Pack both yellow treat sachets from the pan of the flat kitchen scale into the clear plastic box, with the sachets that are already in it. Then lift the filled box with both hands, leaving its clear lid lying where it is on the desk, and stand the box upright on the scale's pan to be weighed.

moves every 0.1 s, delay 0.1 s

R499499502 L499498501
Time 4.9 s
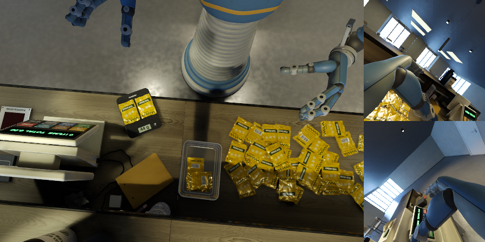C577 R436656359459531414410500544153t526483696i537667699m507668700r478668694e499542440 L602700327405520477482526595154t526517696i537333699m507332700r478331694e701605389

Ri499500500m500497500
Ri496500500m500469498r500484502
Ri493500499m501430477r500434490
R499499501i491500499m503414440r502406454
Rm503437432r504419417
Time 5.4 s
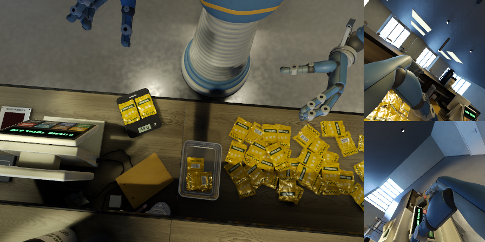C577 R436656359459531414410500543132t526483696i532666698m507615688r478624692e499542440 L602700327405520477482526595154t526517696i537333699m507332700r478331694e701605389

Rm503473451r504462425
hold
Rm500498490
Rm500500493
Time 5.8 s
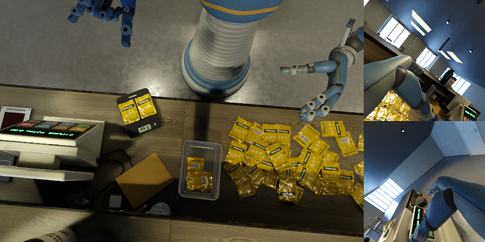C577 R436656359459531414410500544110t526482696i527667697m511570626r482564608e499542440 L602700327405520477482526595154t526517696i537333699m507332700r478331694e701605389

Rr500500499
Rt500502501i500491502m500500498 Lt500498501i500502501m500502500r500503500
R500500498500498501500t500510502i500482502 L499499501499500499500t500490502i500510501m500511500r500511500
R501502494501495503500t500511502i500482502 L498500499497501497500t500489501i500511501m500512500r500512500
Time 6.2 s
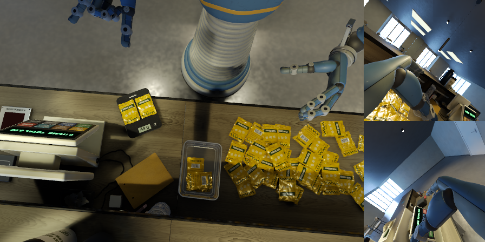C577 R436656359459531414410500544106t527483697i527661699m510570620r482564607e499542440 L602700327405520477482526595154t527516697i537335699m507333700r478333694e701605389

R502505487503491506500t500511501i500487500 L496502496495502494500t500486501i500513500m500512500r500512500
R503507480504487508500t500511500i500488500 L494504493493503492500t500489500i500511500m500512500r500512500
R504510474505484510500t500510500i500488500 L493505491491504489500t500488500i500512500m500512500r500512500
R505511472505483511500t500510500i500488500 L492506490490504488500t500489500i500512500m500512500r500512500
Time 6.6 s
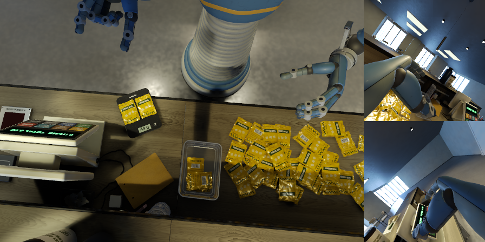C577 R438658354465531412407493535084t527497698i527644700m510570620r482564607e500544436 L601701325405524478486531594126t527501698i537350700m507348700r478348694e698604388

R506512471505482512500t499510500i499488500 L492505490490504488500t500489500i500511500m500512500r500512500
R506512472504482513500t500510500i500488500 L492505491490504488500t500489500i500512500m500512500r500512500
R506512472504482513500t500510500i500488500 L492505491490504488500t500490500i500512500m500512500r500512500
R506512473504482514500t500509500i500488500 L492506491490504488500t500491500i500512500m500512500r500512500
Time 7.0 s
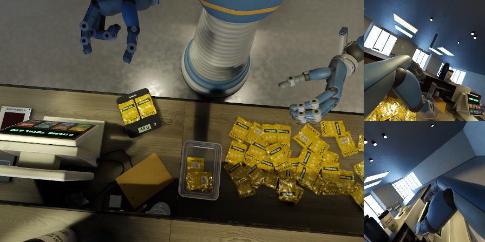C577 R441663342481533408403477511061t526511698i527626700m510570620r482564607e499551426 L599704321409536479497545589094t527486698i537367700m507365700r478365694e693603385

R505511473504483514500t500510500i500488500 L492506490490504488500t500491500i500512500m500512500r500512500
R505511474504483515500t500510500i501489500 L492506490490504488500t500491500i500512500m500512500r500512500
R505512475504484515500t500510500i500494500 L492505491490504488500t500491500i500512500m500512500r500512500
R505512476503484515500t500511500i500496500 L492505491490504488500t500490500i500513500m500512500r500512500
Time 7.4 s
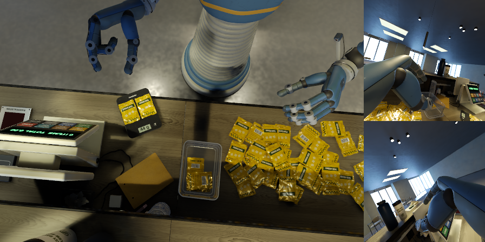C577 R444667332495536407409461489042t527523698i528612700m510570619r482564607e498559416 L596708317413546479509555583068t527475698i537382700m507381700r478380694e687601383

R505512478503484516500t500512500e504533468 L492505491490504488500t500490500i500513500m500512500r500512500
R505512479502485517500t500507500i500499500 L492506491490504488500t500490500i500506500m500511500r500510500
R506513481502485517500t500506499i500493499m500500499r500500499 L492506491490504488500t500489500i500505500m500505500r500505500
R505514483501486517500i500499500m500501500r499500500 L493506491490504489500t500489500m500503500r500503500
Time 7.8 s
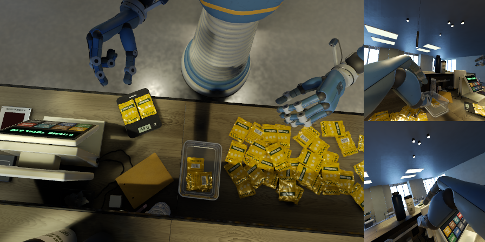C577 R446672324506540409422445471030t526535698i528611700m511570619r482564607e499568406 L594711314419555478522562575042t527463698i537395700m507395700r478395694e681599381

R505514485500486518500t500506499i500496499r500500499 L492505491490504489500t500496499i500505499m500502499
R504515486500487518500t501511498i501492498m500500496r500501496 L492506492490504489500t500499500i500501500m500501500
R504516487500487518500t500499500i500501500m500500501r500500501 L492506492490504489500t500496499i500502499m500501499
R503516488499487518500t499499501 L492506492490504489500t501488497i500505498m500503499
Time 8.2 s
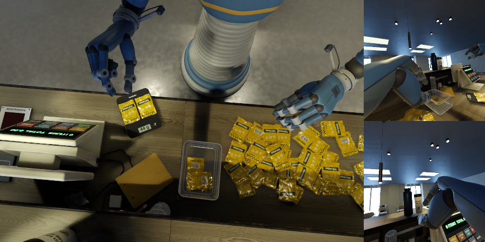C577 R448677319512543411438433459021t527541697i528606699m511570618r482565605e499580397 L592713310425562476533566567033t527456698i537399699m507397699r478396694e674598379

R503517490499487519500t499496501i499506501m500500503r500500503 L493506492491504489500t500499500i500499500m500499500
R502517491498487519500e502544477 L493506492491504489500t500497499i500501500m500501500
R502518492498488519500 L493506493491504489500t500494499i500503500m500502500
R502519493498488519500 L493505493490504489500t499502501i500498501m500499501
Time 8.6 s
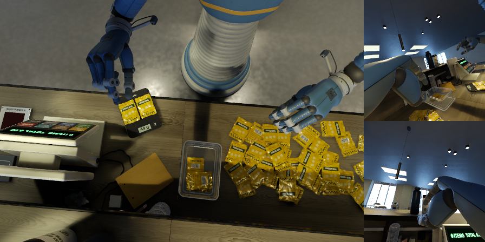C577 R449683315516546413462421451024t526540698i528609700m511570620r482565607e500593389 L590717307432568472545568558027t527451697i537399699m507398699r478396694e668597378

R502519495498488519500 L493505493490504489500
R502520496498488519500 L493505493491503489500
R501520497497489518500 L493506493491503489500
R501521498497489518500 L493506492491504489500
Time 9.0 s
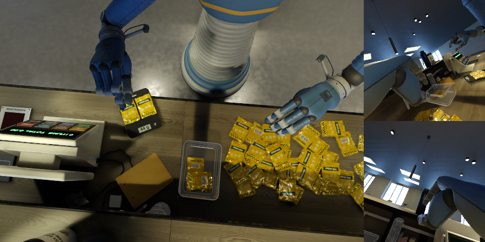C577 R450691312518549415492414449024t526540698i528609700m511570620r482565607e500606384 L587720303441574466557567547029t526453698i537398700m507397700r478396694e661596377

R500522499497489519500 L493506492491504489500
R499522500497488519500 L493506492491504490500
R498523500497488519500e487534493 L493506493491503490500
R497524501497488519500e474519497 L494506493491503490500
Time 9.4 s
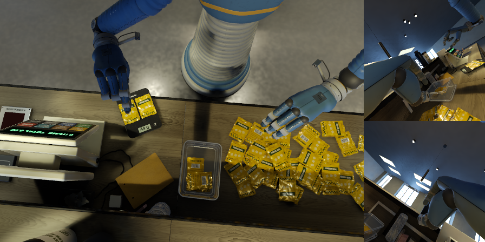C577 R450699311519551416519414452024t526540698i528609700m511570620r482565607e498620380 L585723300449577461568564537030t526453698i537398700m507397700r478396694e655595377

R497524502497488519500e463506501 L494506494491504490500
R496524504497488519500e459502503 L494507494491504489500
R496524506497488518500e463505503 L493507494491504489500
R495524506498488518500e470511502 L493506493491504490500
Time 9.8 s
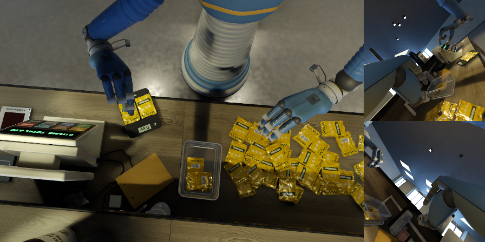C577 R448708312519552417545420460024t526540698i528609700m511570620r482565607e488624380 L583726297456578455577558527030t526453698i537398700m507397700r478396694e648595376

R495525507498487518500e473514502 L494506493491504490500
R495526507498487519500e475516502 L495507493491504490500
R494526509498487518500e478517502 L495507494491503490500
R492527510498486518500e480519502 L494507494491503490500
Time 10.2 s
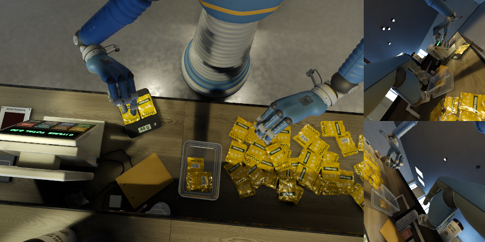C577 R446718313520553418567431472024t526540698i528609700m511570620r482565607e479627380 L581728294463578449584551517030t526453698i537398700m507397700r478396694e641595376

R491527512498486518500e481521502 L494507494492503490500
R491527512498486518500e485524501 L494506493492504490500
R491528513498486517500e488525501 L495507493491504490500
R491527512498485517500e487523502 L495507493491504490500
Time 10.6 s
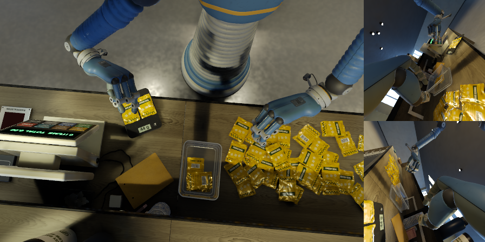C577 R443728317522555419583446486024t526540698i528609700m511570620r482565607e473633381 L579731291470576443590542509030t526453698i537398700m507397700r478396694e634595377

R490528513498485517500e483518504 L495508494491504490500
R489528514498485517500e481515505 L494508494491504490500
R488528515499485517500e479510506 L494506494491503490500
R487527515499485517500e479505507 L494506493491503490500
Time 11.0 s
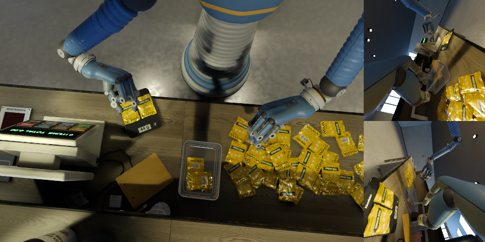C577 R440739321526557422593464504024t526540698i528609700m511570620r482565607e468640382 L577734287476573436595531500030t526453698i537398700m507397700r478396694e627597377

R487528516499485517500e477503508 L495507493491503489500
R487528516499485517500e478502508 L495507493491504490500
R488527516499485516500e481505507 L495507494492504490500
R488524515499486516500e484505506 L495506494492503491500e487512498
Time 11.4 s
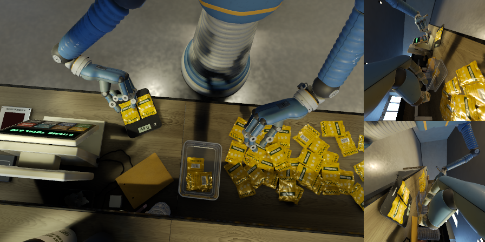C577 R436748326528560425596481520024t526540698i528609700m511570620r482565607e461640384 L575736285481569430598520494030t526453698i537398700m507397700r478396694e620599377

R491520513500488513500e488506505 L496506496493503492500e496511497
R493515511501491510500e491506504 L498505498495502494500e503510496
R496507507501495506500e494505502 L500501499e505507496
Re496504502
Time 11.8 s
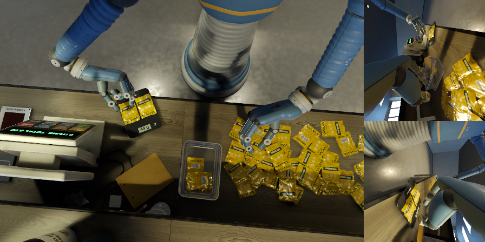C577 R431757330529563428593497536024t526540698i528609700m511570620r482565607e457640386 L574739282486564425599509489030t526453698i537398700m507397700r478396694e617600377

hold
hold
hold
hold
hold
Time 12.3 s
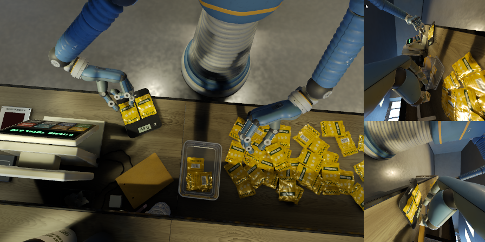C577 R431758331529564429593499536024t526540698i528609700m511570620r482565607e457639386 L574739282486564425599509489030t526453698i537398700m507397700r478396694e618600377

R502498502
R503497502 L502497502
L502497503
R502496502
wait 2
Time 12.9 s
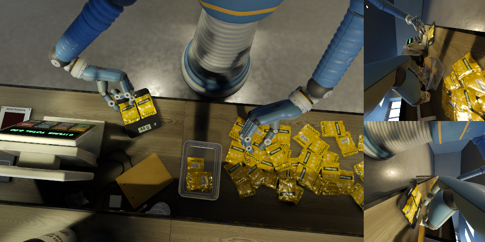C577 R431757331529564429593499536024t526540698i528609700m511570620r482565607e457639386 L574739282486564425599509489030t526453698i537398700m507397700r478396694e618599377

hold
R502507499
R503516497500500501500
R504526495
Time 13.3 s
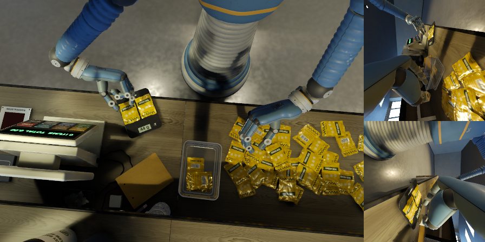C577 R431758331529564429593499537024t526540698i528609700m511570620r482565607e457639386 L574739282486564425599509489030t526453698i537398700m507397700r478396694e618599377

R504530494
R503529496
R502523499
R501513501
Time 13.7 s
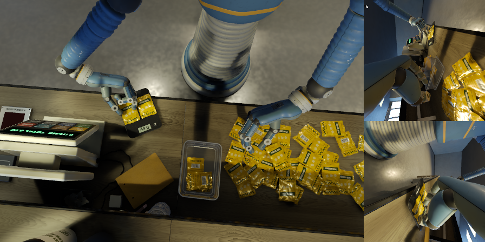C577 R432769329529565429593499537024t526540698i528609700m511570620r482565607e456648386 L574739282486564425599509489030t526453698i537398700m507397700r478396694e618599377

hold
hold
R501502502t501500501
Ri500501501
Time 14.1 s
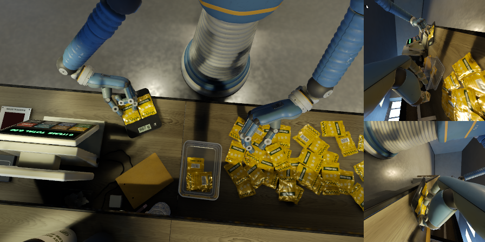C577 R432771328529564429593499537024t525540698i527609699m511570620r482565607e455651387 L574738282486564425599509489030t526453698i537398700m507397700r478396694e618599377

Rt502500501
R501503502
R502505502i500501500
R502507502t502507500i501494500
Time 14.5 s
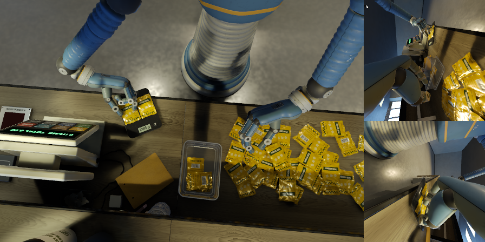C577 R432771329529564429593499537023t525540698i527609700m511570620r482565607e454651387 L574739282486564425599509489030t526453698i537398700m507397700r478396694e618600377

R502508502
Ri501495500
R500509501t502506500i501498500
Rt502506500i500499500
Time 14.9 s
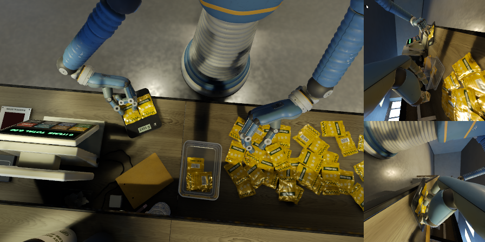C577 R433771329530564429593498537017t525546698i528607700m511570620r482565607e454651387 L574738282486564425599509489030t526453698i537398700m507397700r478396694e618600377

hold
R501508501t502506500
Rt502506500
Rt502506500
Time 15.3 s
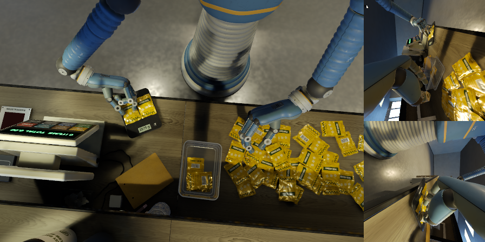C577 R432771329530563429593497537011t524552698i527608700m511570620r482565607e453652388 L574739282486564425599509489030t526453698i537398700m507397700r478396694e618600377

Rt502506500
Rt502506500
Rt502506500
Rt502506500
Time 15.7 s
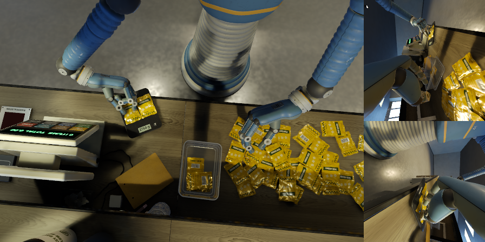C577 R432771329530563429593497537006t524558699i527608700m511570620r482565607e453652388 L574739282486564425599509489030t526453698i537398700m507397700r478396694e618600377

Rt502506500
Rt502506499
Rt502507499
hold
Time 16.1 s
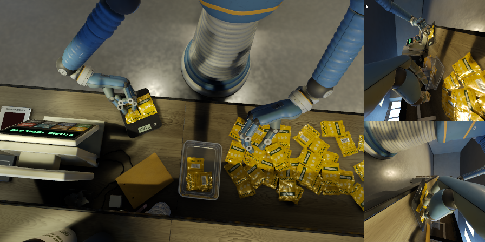C577 R432771329530563429593497537000t524563698i527608700m511570620r482565607e453652388 L574739282486564425599509489030t526453698i537398700m507397700r478396694e618600377

hold
Rt502504500
Rt502504498i501493498m500500499r500500499
Rt503511496i502485497m500500495r500500495
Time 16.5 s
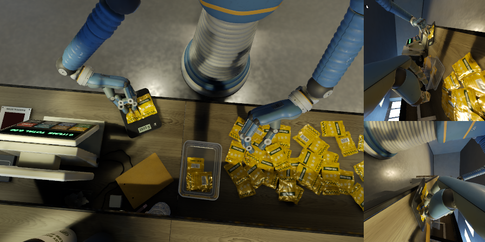C577 R432771329530564429593497537000t525567698i528608700m511570620r482565607e453652388 L574739282486564425599509489030t526453698i537398700m507397700r478396694e618600377

Rt503517493i503478494m500499495
Ri503479495m500499495r500500495
Rm500500495r500500495
Rm500500495
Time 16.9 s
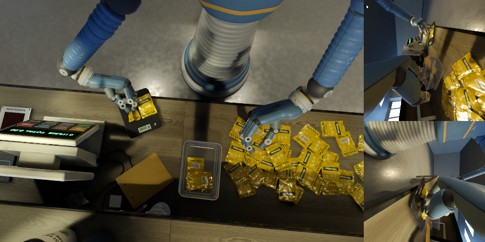C577 R433771328530563429593497537000t527576695i528602699m511569614r482565601e454652388 L574739282486564425599509489030t526453698i537398700m507397700r478396694e618600377

Rm500500495r500501496
R499508502m500500495r500501496
Rm500500495r500501496
Rm500500495r500501496
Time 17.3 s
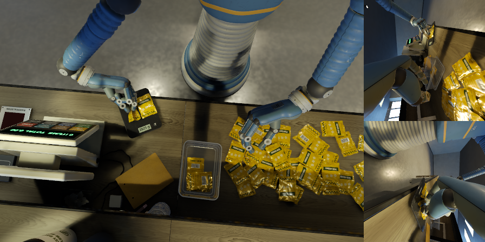C577 R433771328530563429593497537000t526576695i528603699m511570608r482566596e453652388 L574739282486564425599509489030t526453698i537398700m507397700r478396694e618600377

Rm500501496r500501496
Rm500501497r500501497
Rm500502498r500502498
Rm500502498
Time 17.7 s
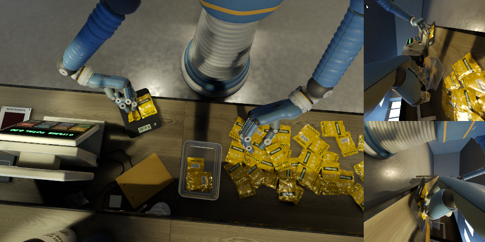C577 R433771328530563429593497537000t526576695i528603699m511571603r482567591e453652388 L574739282486564425599509489030t526453698i537398700m507397700r478396694e618600377

Rm500501499
R499506502r500501499
R499499502
R500489502
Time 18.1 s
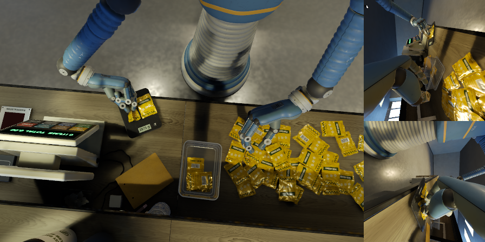C577 R433771328530563429593497537000t526575695i528603699m511572601r481569590e453652388 L574739282486564425599509489030t526453698i537398700m507397700r478396694e618600377

R504473499500501503500
R512456495499502502500
R523444488500505501500t502509497i502486496
R532442482500507501500t502511496i503484496
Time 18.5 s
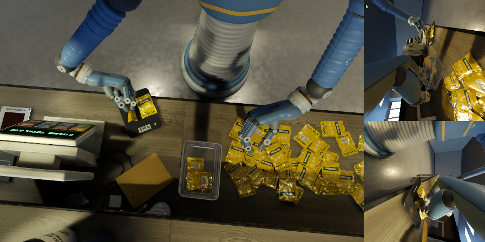C577 R434763327527564428594499535000t527574695i529601699m511572601r481569590e457644386 L573739282486564425599509489030t526453698i537398700m507397700r478396694e618600377

R541446475501508501500
R546454471501508500500 L501499501
R551464467501508500500
R555475464500508499500t501510496i501487496
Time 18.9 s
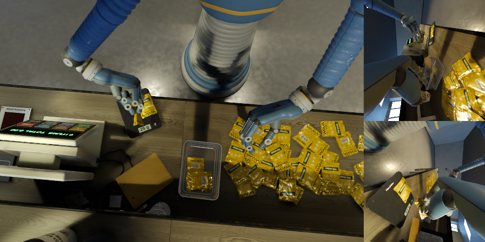C577 R447746318519565426597500525000t527573696i529601699m511572601r481569590e471625382 L574739282486564425599509489030t526453698i537398700m507397700r478396694e618599378

R558485462499508499500t500504499i500493498m500500499
R559491462499508499500t501506498i501492498
R560495462499507499500t501508497i502490497
R560496462499507500500t501510496i502488496
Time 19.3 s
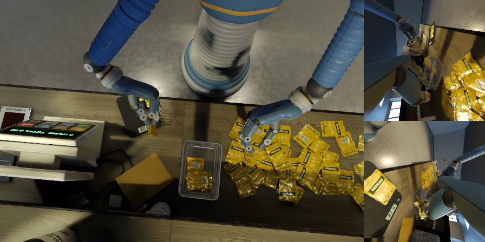C577 R463741307512565425599500516000t527573696i529600699m511572601r481569590e487616381 L574739282486564425599509489030t526453698i537398700m507397700r478396694e618599378

R560498462500507500500t501512495i502486496m500500501
R560498462500508500500t501513495i502485496
R560498462499508500500
R560497461499508500500e524499501
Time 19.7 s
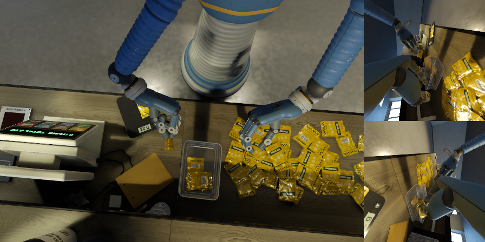C577 R482741293505565424600500507000t527573696i529600699m511572601r481569590e502613382 L574739282486564425599509489030t526453698i537398700m507397700r478396694e618599378

R560498461499508500500e509494502
R559497461499508499500e499495501
R557497463499507499500e499500500
R554496466499506499500e500504499
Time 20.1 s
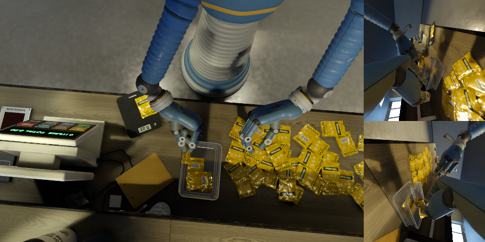C577 R504742277496565424600501495000t527572696i529600699m511572601r481569590e510610383 L574739282486564425599509489030t526453698i537398700m507397700r478396694e618599378

R544496472499505499500e496508497
R533496480499504499500e496509497
R518496489
hold
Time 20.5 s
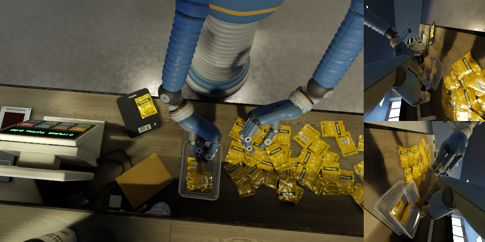C577 R518742268490565425599501488000t527572696i529600699m511572601r481569590e511608384 L574739282486564425599509489030t526453698i537398700m507397700r478396694e618599378

hold
Rt501511496i501488497
Rt501505498i501494498m500500499
Rt501503499i501496499
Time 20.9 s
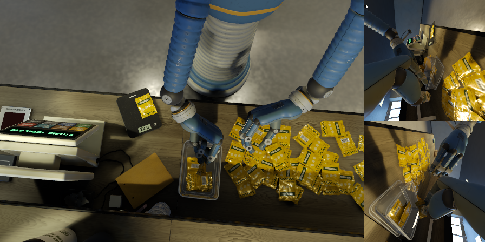C577 R519741267491565424599500488000t527572696i529600699m511572601r481569590e511609383 L574739282486564425599509489030t526453698i537398700m507397700r478396694e618599378

hold
Ri500496499
R500498502m500500501
hold
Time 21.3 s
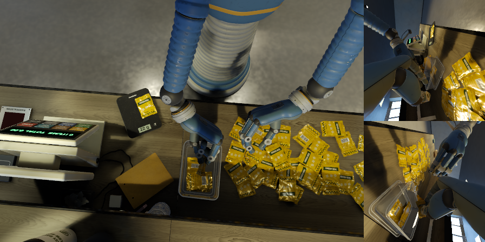C577 R519741267491564424599500489000t527572696i529600699m511572600r481569590e510609383 L574739282486564425599509489030t526453698i537398700m507397700r478396694e618599378

hold
hold
hold
hold
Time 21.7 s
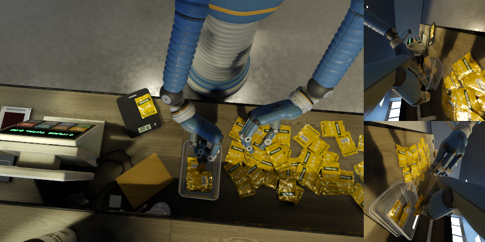C577 R519741267491564424599500489000t527572696i529600699m511572601r481569590e510609383 L574739282486564425599509489030t526453698i537398700m507397700r478396694e618599378

R500506501
R500516501
R500531502
R500542502t501505499i501494499
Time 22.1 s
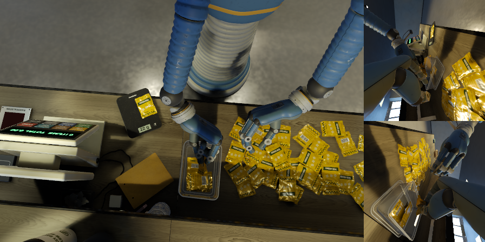C577 R519745267491565424599500489000t527572696i529600699m511572601r481569590e510610383 L574739282486564425599509489030t526453698i537398700m507397700r478396694e618599378

R500547502t501507498i501492498
R500548502t501508498r500500501
R500540502t501500499i501494499m500500503r500498504
R500530503t500485501i500499500m500499511r500496510
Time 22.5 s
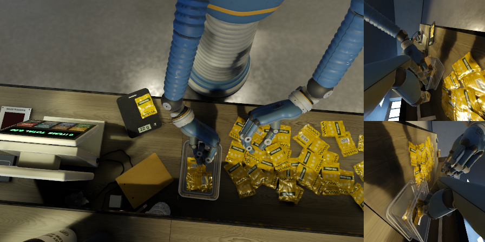C577 R519761266491565424599500489000t527573696i529600699m511572601r481569590e508623380 L574739282486564425599509489030t526453698i537398700m507397700r478396694e618599378

R500516503t500479501i499503501m499500511r500498509
Rt499477502i499506501m499499514r500497511
R501500502r500499508
Rm500499506r500499506
